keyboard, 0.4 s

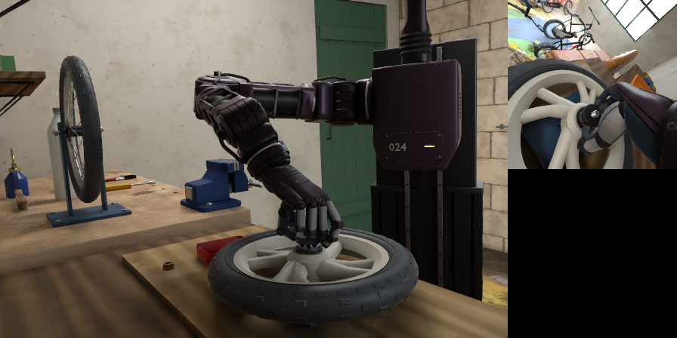R 67 185 569, 0 100 0, 77 1 -63, 25, tips 14 13 91, 13 65 92, 5 37 64, -8 34 54, -18 33 49. Base. Camera 278, -1 12 99, 100 6 0

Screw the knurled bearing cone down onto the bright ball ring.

> w1 q36
